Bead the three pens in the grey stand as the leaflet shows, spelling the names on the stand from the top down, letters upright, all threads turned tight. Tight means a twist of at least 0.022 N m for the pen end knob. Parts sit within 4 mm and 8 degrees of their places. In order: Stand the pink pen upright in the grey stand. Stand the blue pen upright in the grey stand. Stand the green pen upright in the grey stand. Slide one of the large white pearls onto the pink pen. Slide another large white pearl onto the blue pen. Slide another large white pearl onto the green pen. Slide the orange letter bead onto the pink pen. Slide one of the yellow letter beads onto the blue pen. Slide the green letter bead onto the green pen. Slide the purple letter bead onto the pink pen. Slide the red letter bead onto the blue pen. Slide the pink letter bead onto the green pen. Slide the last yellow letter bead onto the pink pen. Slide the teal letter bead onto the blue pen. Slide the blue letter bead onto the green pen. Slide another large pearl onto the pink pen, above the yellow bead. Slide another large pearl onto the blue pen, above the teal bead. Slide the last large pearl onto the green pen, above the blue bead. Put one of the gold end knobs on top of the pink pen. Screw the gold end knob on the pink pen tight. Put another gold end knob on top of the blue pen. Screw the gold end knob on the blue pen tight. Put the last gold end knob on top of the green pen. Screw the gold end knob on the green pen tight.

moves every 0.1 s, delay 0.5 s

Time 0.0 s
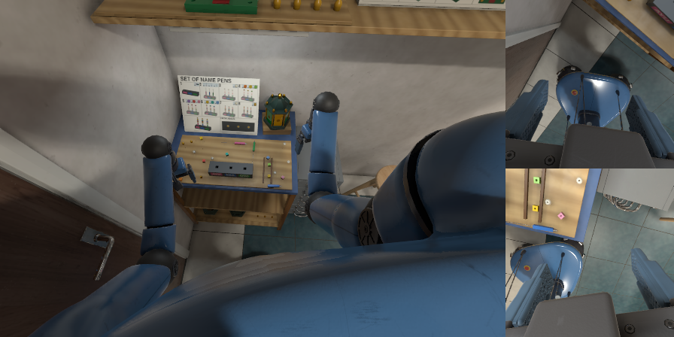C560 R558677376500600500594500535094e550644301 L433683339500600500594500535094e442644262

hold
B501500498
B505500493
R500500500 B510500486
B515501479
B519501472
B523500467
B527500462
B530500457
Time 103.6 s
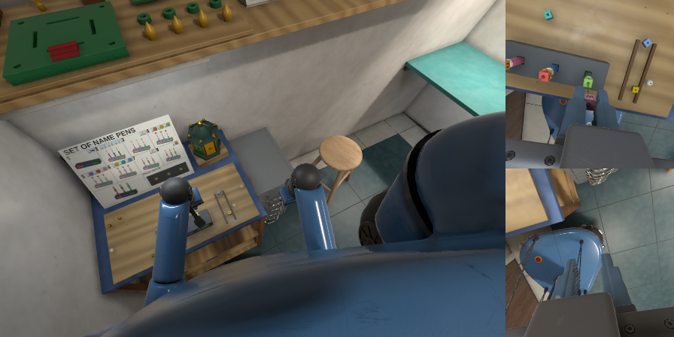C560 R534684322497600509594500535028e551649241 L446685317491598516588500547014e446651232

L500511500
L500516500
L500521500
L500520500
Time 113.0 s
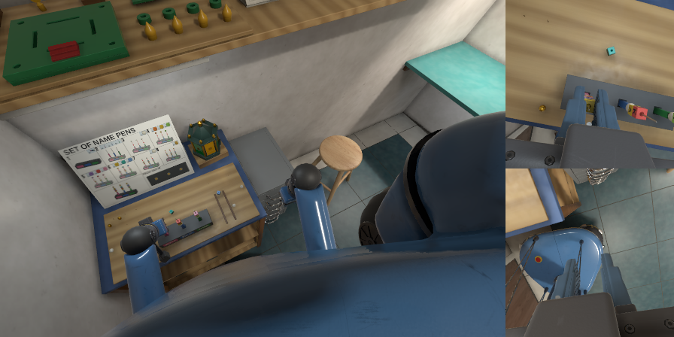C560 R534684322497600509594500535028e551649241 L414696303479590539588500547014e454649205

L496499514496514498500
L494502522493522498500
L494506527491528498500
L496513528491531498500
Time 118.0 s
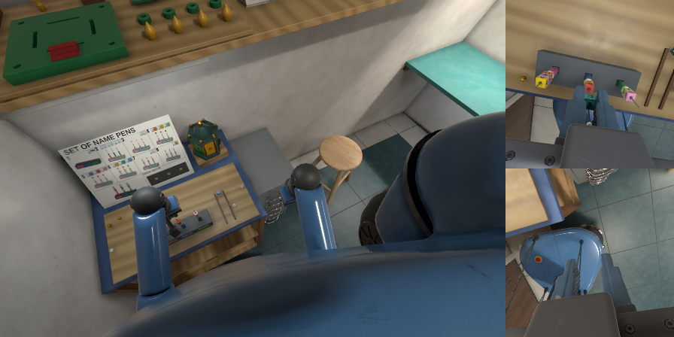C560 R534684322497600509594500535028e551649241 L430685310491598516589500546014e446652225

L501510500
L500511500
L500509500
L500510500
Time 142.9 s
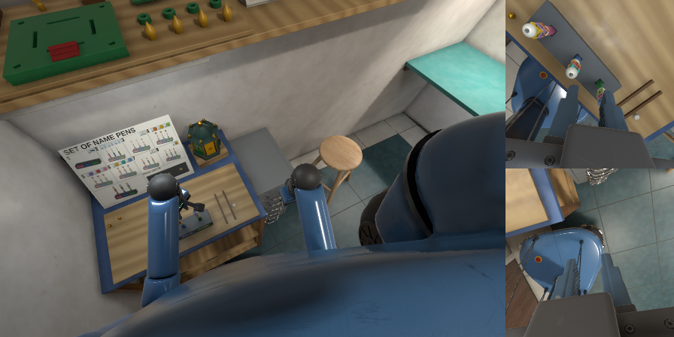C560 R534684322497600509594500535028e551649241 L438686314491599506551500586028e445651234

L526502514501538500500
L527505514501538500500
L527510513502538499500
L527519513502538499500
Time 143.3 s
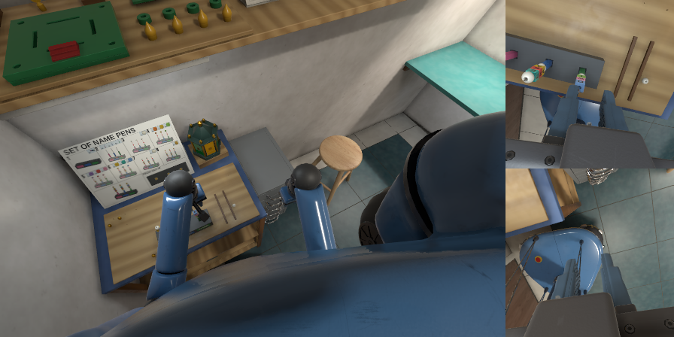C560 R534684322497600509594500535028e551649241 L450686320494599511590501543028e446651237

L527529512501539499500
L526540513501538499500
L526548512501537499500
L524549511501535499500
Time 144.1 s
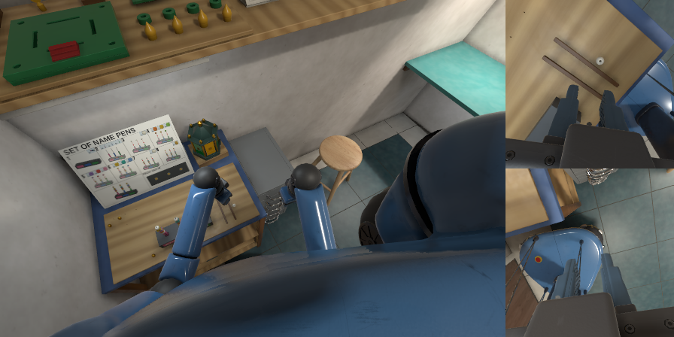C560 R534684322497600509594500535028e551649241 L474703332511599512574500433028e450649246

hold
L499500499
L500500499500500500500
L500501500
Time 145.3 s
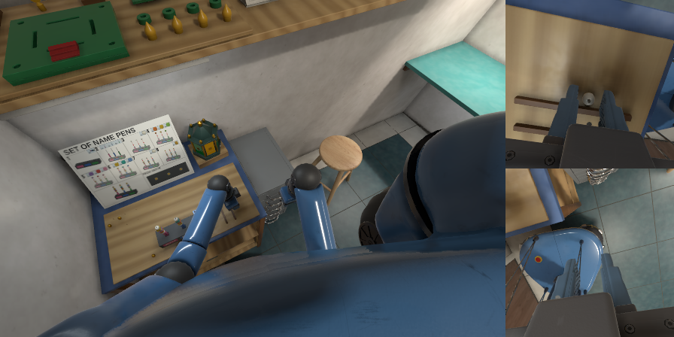C560 R534684322497600509594500535028e551649241 L481726335516598508544500410028e453647255

L500499500500500500497
hold
L500500500500500500497
hold
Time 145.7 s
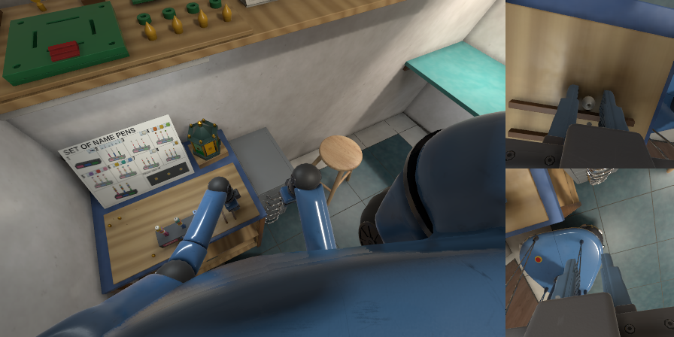C560 R534684322497600509594500535028e551649241 L481728335516598508544500410022e453646256

hold
L500491500
L499480500
L498471499500499500500
L495465497500497500500
L487462493500492500500
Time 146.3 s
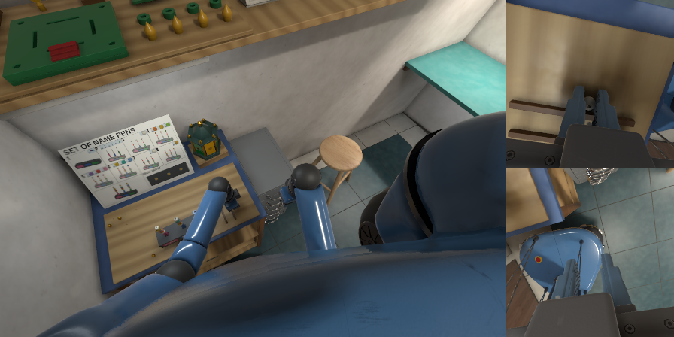C560 R534684322497600509594500535028e551649241 L481728335516598508544500410015e453646256

L477462488500486500500
L468463483500480500500
L463463481500477500500
L462464480499476500500
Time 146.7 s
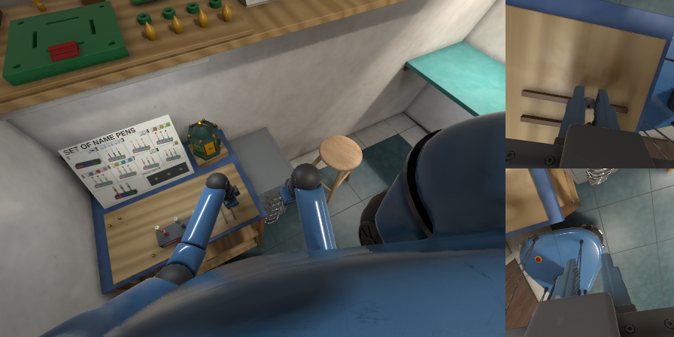C560 R534684322497600509594500535028e551649241 L481718334516598508545500411015e452647254

L462466481499477500500
L464473482499482500500
L468482483499488500500
L475491487499494501500
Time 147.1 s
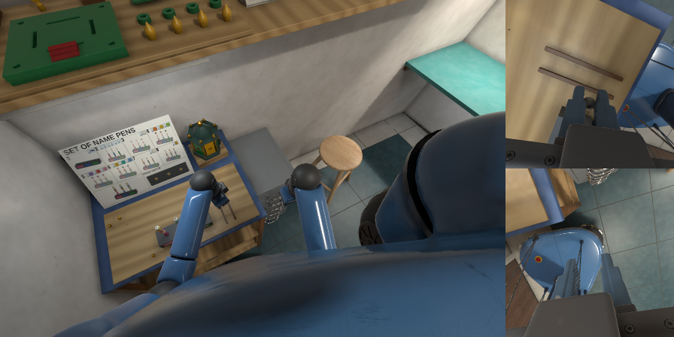C560 R534684322496600509594500535028e551649241 L469701329514598512565501424015e449650244

L483497491500498501500
L491500495500499500500
hold
hold
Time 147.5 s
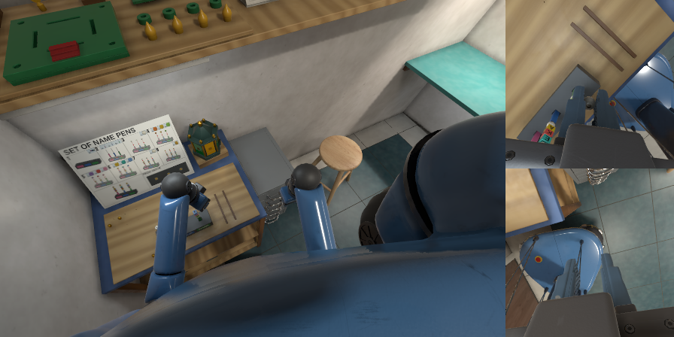C560 R534684322497600509594500535028e551649241 L453688321510598515584500446015e446651236

hold
hold
L500504500
L499508500
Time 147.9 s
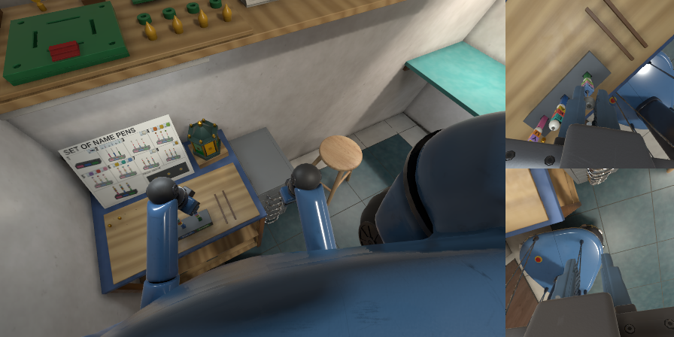C560 R534684322497600509594500535028e551649241 L447686317509598516586500450015e445651232

L499508499
L500507499
L500508500
L500509500
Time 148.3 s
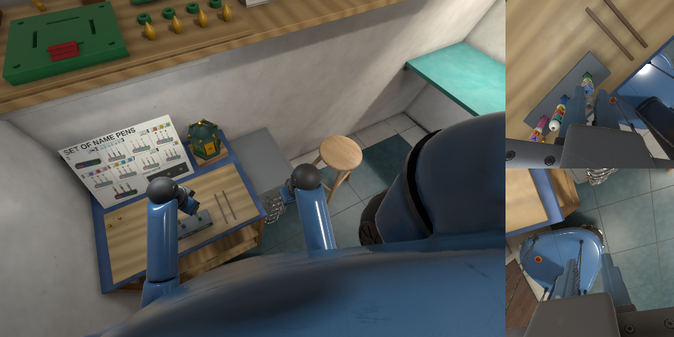C560 R534684322497600509594500535028e551649241 L447687317509598515586500450015e445651232

L500509500
L500508500
hold
L500501500
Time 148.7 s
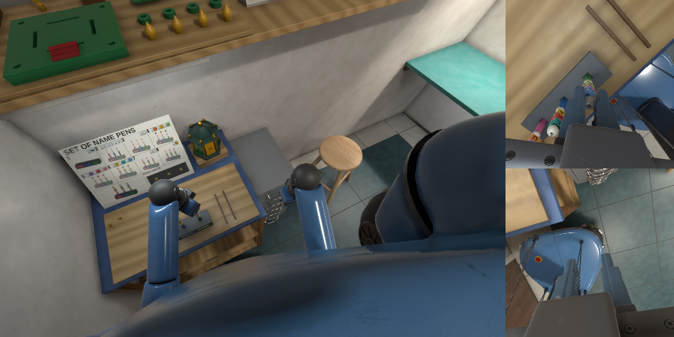C560 R534684322497600509594500535028e551649241 L447690317509598515586500450015e445651231

hold
hold
L500500499500500500514
hold
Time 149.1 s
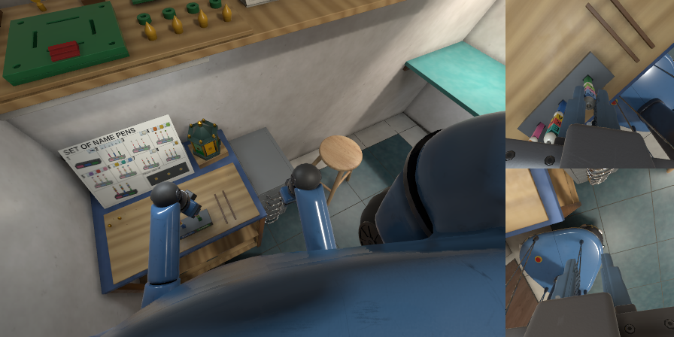C560 R534684322497600509594500535028e551649241 L447694317509598515586500450015e445652230

L500499500
hold
hold
hold
L500490500
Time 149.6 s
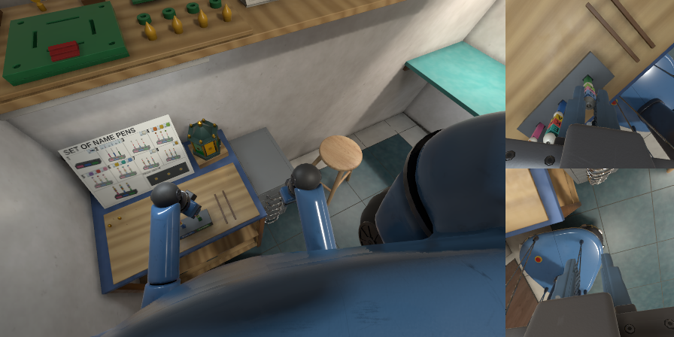C560 R534684322497600509594500535028e551649241 L447694317509598515586500450015e445652230

L498481497501497500500
L490482486503487499500
L480490473505475498500
L474498465506467498500
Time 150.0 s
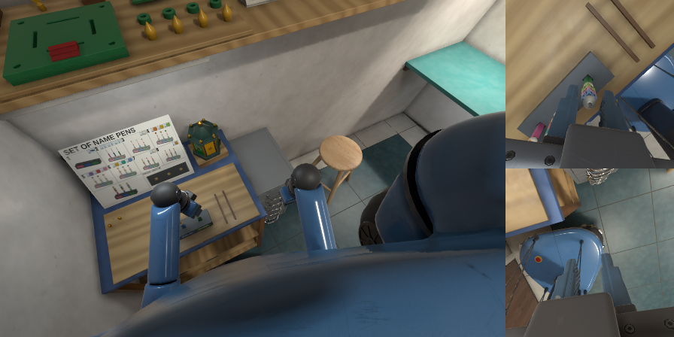C560 R534684322497600509594500535028e551649241 L447694317509598515586500450029e445652230

L471505463506464499500
L467512465505464500500
L464519469503463500500
L461527474500463500500
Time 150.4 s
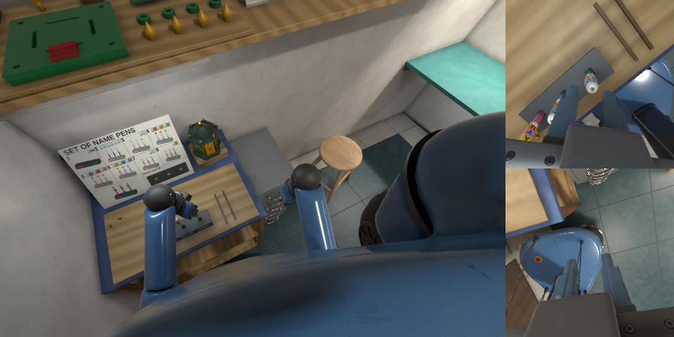C560 R534684322497600509594500535028e551648241 L444688313508598520592500462029e446652227

L459535477497464500500
L458540478493465497500
L460541479489467493500
L465538482488473489500
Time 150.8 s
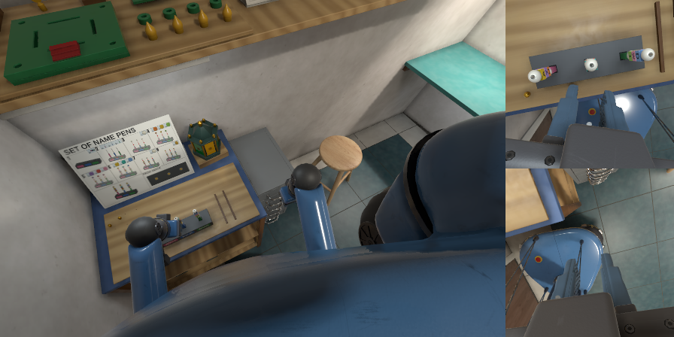C560 R534684322497600509594500535028e551649242 L430691298496596529599500515029e450649207

L472535486488479488500
L483528492492487491500
L492519497496495496500
L498510498
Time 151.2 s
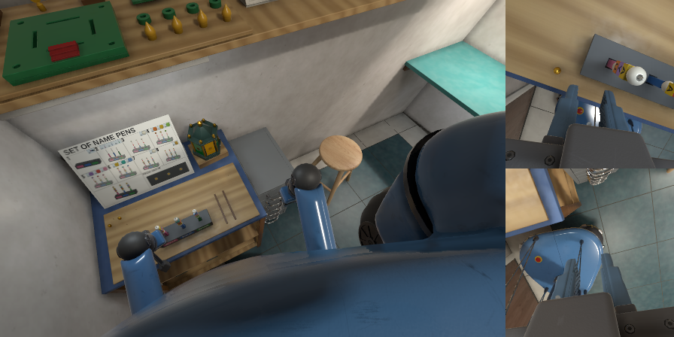C560 R534684322496600509594500535028e551649241 L412707288487598517576499564029e456648204

hold
L500499500500500500500
hold
L500501501
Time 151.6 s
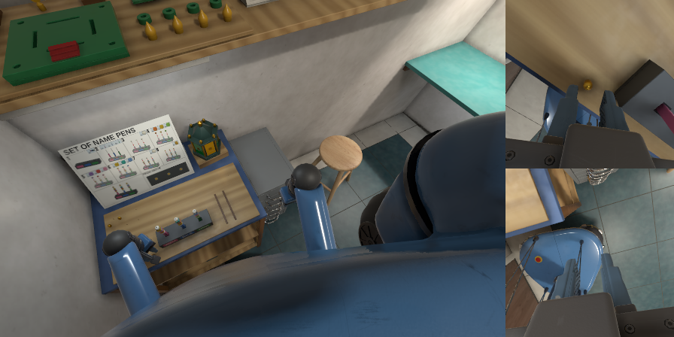C560 R535684322497600509594500535028e552649241 L403721282499600501556500583029e452651218

L500507501
L499513500
L500513500
L500510500500500500481
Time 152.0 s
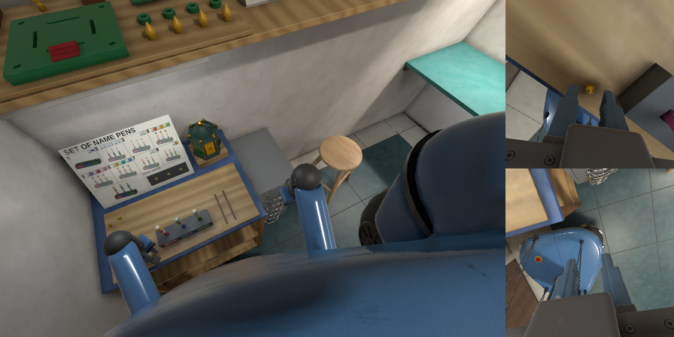C560 R534684322497600509594500535028e551649241 L402722282500600500556500583029e451651220

L500506500
hold
hold
hold
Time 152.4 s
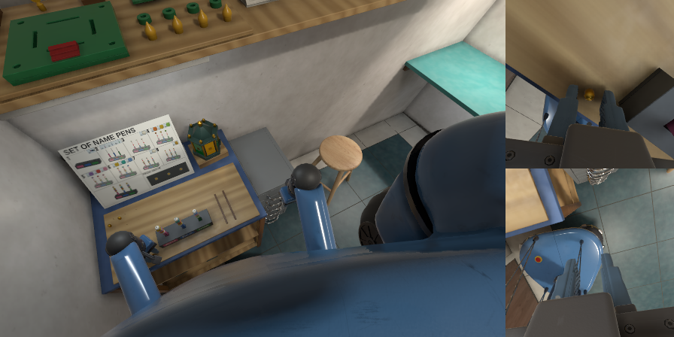C560 R534684322497600509594500535028e551649241 L402726282500600500556500583029e451651220

L500500500
L500500500500500500497
L500500500500500500497
L500500500500500500497
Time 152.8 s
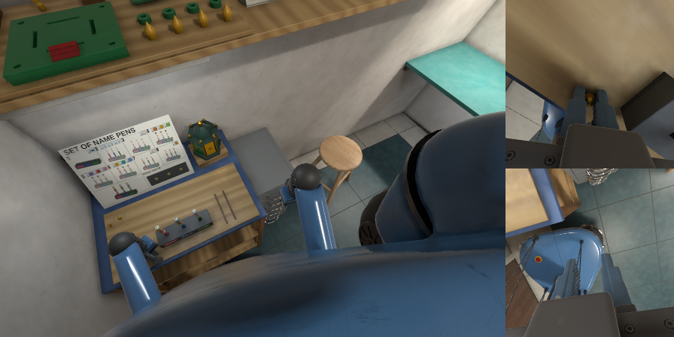C560 R534684322497600509594500535028e551649241 L402728282500600500556500583012e450651221

L500498500500500500497
L501489500500499500497
L503478501500496500500
L510466504500484500500
L518456507500472500500
L523452509500465500500
L525451510500461500500
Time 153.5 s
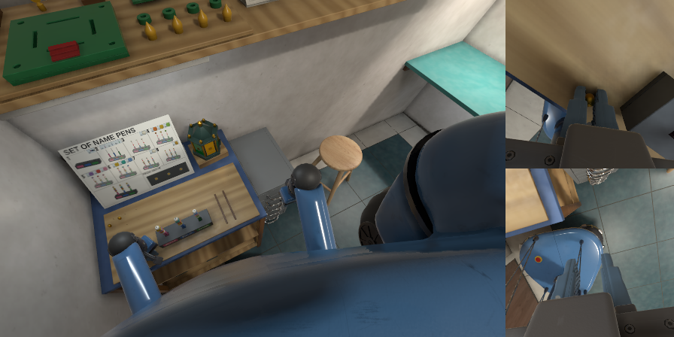C560 R534684322497600509594500535028e551649241 L402727282500600500556500583012e450651221

L525452511500460499500
L522454514500462499500
L511465522500471499500
L500478529499481499500
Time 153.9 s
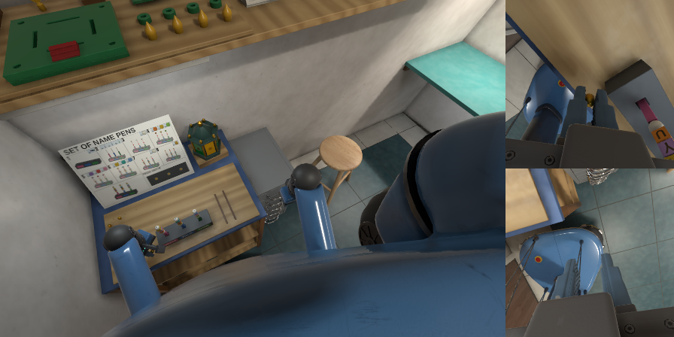C560 R534684322497600509594500535028e551649241 L408711285499600500529500596012e452651218

L494489528499491499500
L492496522
L494499511
L498500503
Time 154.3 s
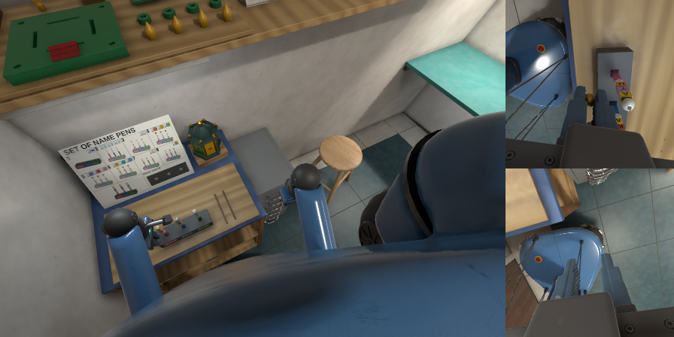C560 R534684322497600509594500535028e551649241 L417691290499600500473499596012e450651218

hold
hold
L500503500
L500507500
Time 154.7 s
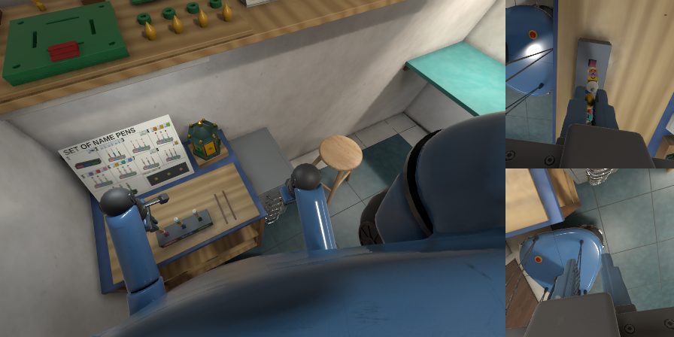C560 R534684322497600509594500535028e551648241 L415687300500600499462501592012e445652229

L500508500
L500506500
L500505499
L500504499
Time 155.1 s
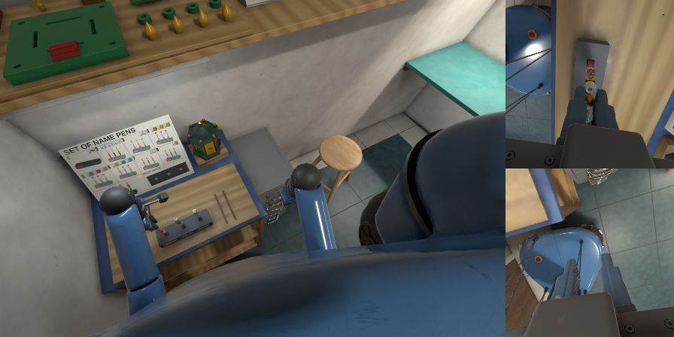C560 R534684322497600509594500535028e551649242 L415687301500600500462500592012e444652231

L500503500
hold
hold
L501501500500516500500
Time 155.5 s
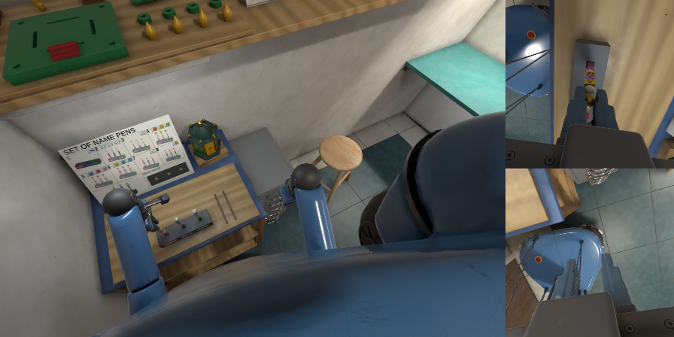C560 R534684322497600509594500535028e551649241 L415690301500600499462501592012e444652230

L501501500500534500500
L500501500500547500500
L500501500500554500500
L500501500500557500500
L500501500500557500500
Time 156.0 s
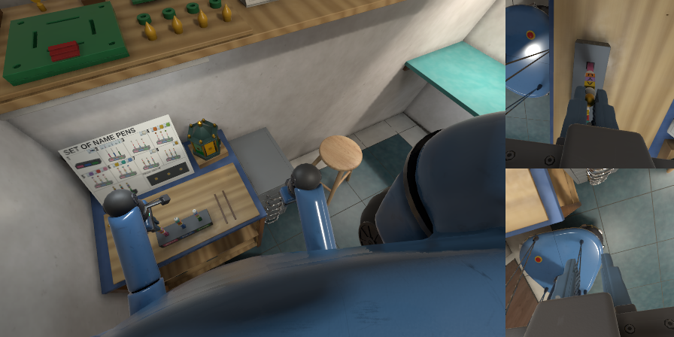C560 R534684322497600509594500535028e551649241 L415691301500600500462500592012e444652230

L500500500500558500500
L500500500500558500500
L500501500500557500500
L500500500500557500500
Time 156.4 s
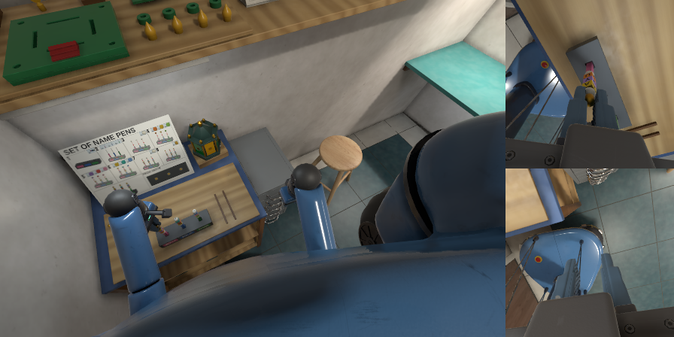C560 R534684322497600509594500535028e551649241 L415691301500600500526500597012e444652229

L500500500500557500500
L500500500500557500500
L500500500500557500500
L500500500500557500500
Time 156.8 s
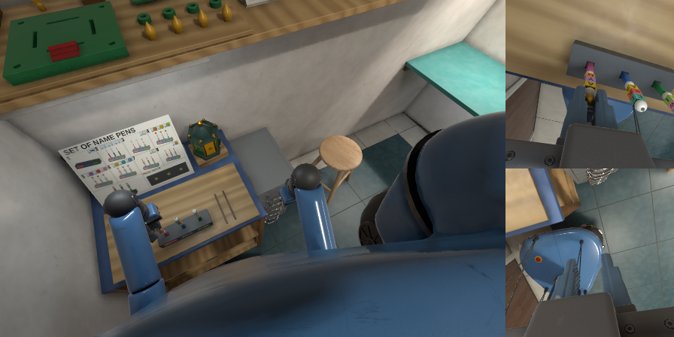C560 R534684322497600509594500535028e551649241 L415691301500600500590500543012e445652229

L500500500500556500500
L501500500500557500500
L501500500500557500500
L500500500500557500500
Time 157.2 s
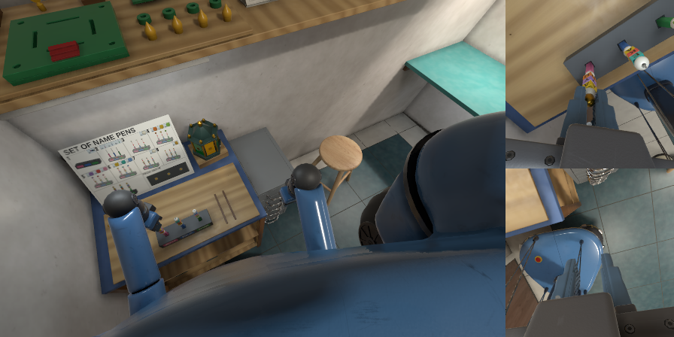C560 R534684322497600509594500535028e551649241 L415691301500600500591500459012e445652229

L500500500501556500500
L500500500501555500500
L500500499500550500500
L500500500500541500505
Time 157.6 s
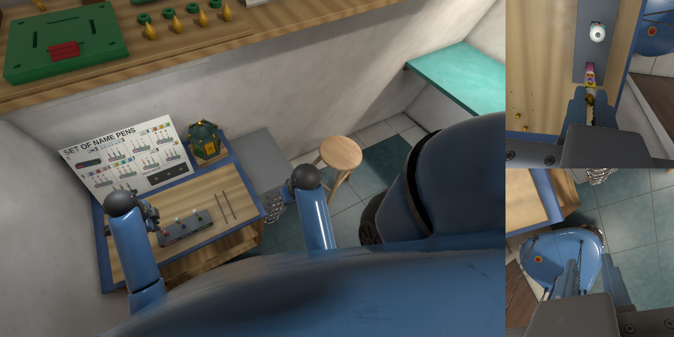C560 R534684322497600509594500535028e551649241 L415691301501600500528500404012e444652229

L500500500500523500500
L500500500500508500500
hold
L500500500
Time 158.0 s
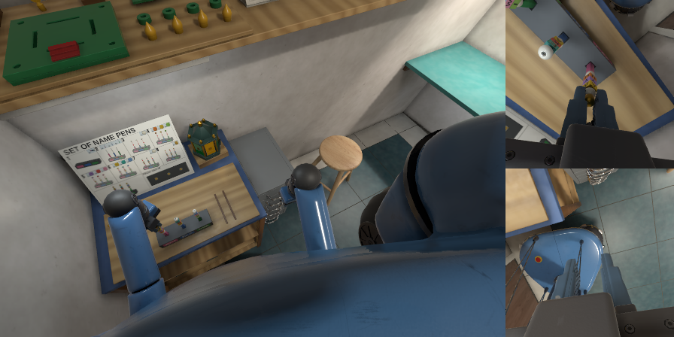C560 R534684322497600509594500535028e551649241 L415691301501600500446500416012e445652229

hold
hold
L500500500500483500500
L500500500500464500500
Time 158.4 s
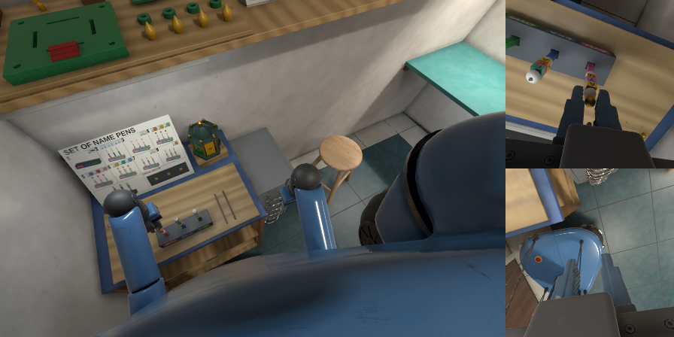C560 R534684322497600509594500535028e551649241 L415691301500600500418500443017e444652230

L500500500500453500500
L500499500500446500500
L500499500500443500500
L500500500500443500500
L500500500500443500500
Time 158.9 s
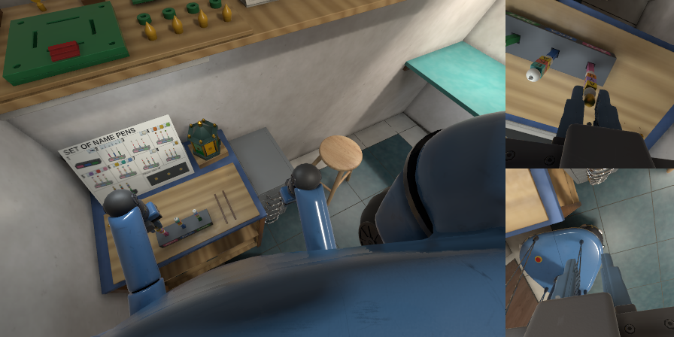C560 R534684322497600509594500535028e551649241 L415691301501600500424500435017e444652230

L500500500500442500500
L500500500500442500500
L500500500500443500500
L500500500500443500500
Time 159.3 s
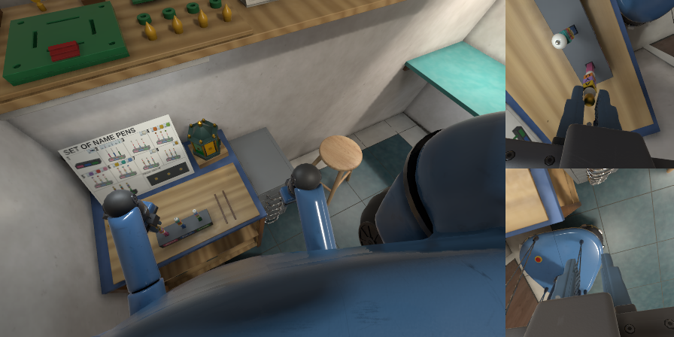C560 R534684322497600509594500535028e551649241 L415691301501600500492500400017e445652229

L500499500500442500500
L500499500500443500500
L500500500500443500500
L500500500500442499500
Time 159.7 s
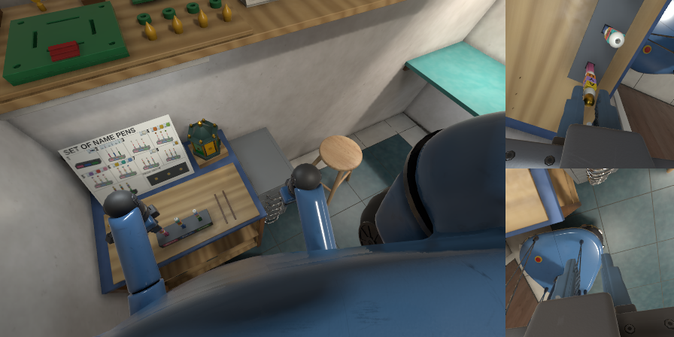C560 R534684322497600509594500535028e551649241 L415691301500600501572500430017e445652229

L500500500500443500500
L500500500500443500500
L500500499500442500500
L500499499500442500500
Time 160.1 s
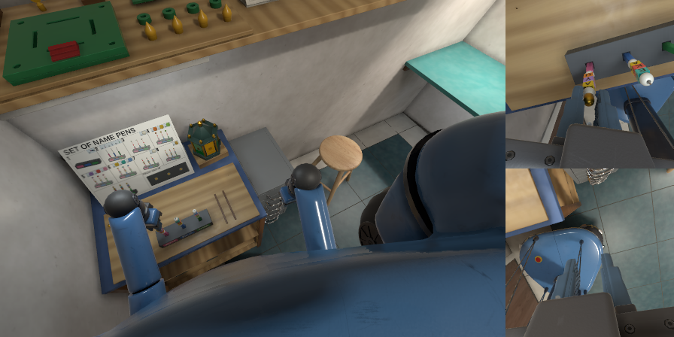C560 R534684322497600509594500535028e551649241 L415691301499600500600501510017e445652229

L500500500500443500500
L500500500500443500500
L500500500500443500500
L500499500500443500500
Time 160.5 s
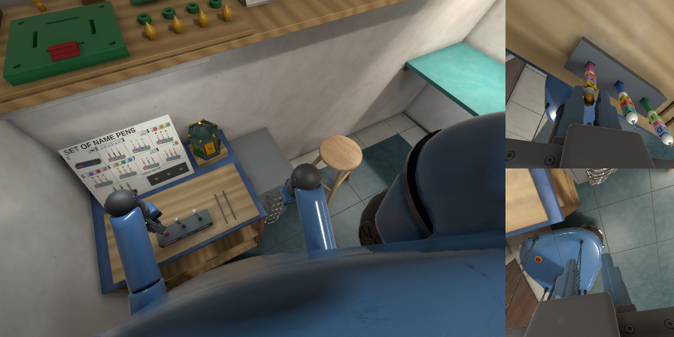C560 R534684322497600509594500535028e551649241 L415691301499600500556500583017e445652229

L500500500500442500500
L500500500501442500500
L500500500500444500500
L500499500500450500500
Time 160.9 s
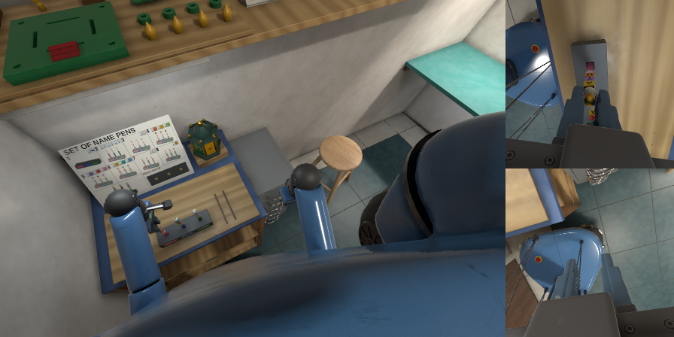C560 R534684322497600509594500535028e551649241 L415691301500600499473501596017e444652230

L500499500500459500492
L501500499500477500500
L500500500500492500500
L500500500
